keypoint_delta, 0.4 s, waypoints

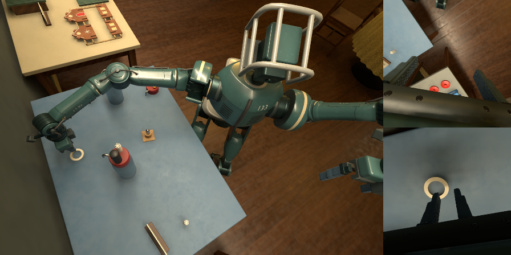R -408 851 311, 0 100 1, -53 0 85, 28. L 495 459 104, 0 100 0, 97 0 -24, 110. Base. Camera 1768, 13 88 46, 99 -15 0

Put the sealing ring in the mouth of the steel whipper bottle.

R499538498 L500500500 B500500500
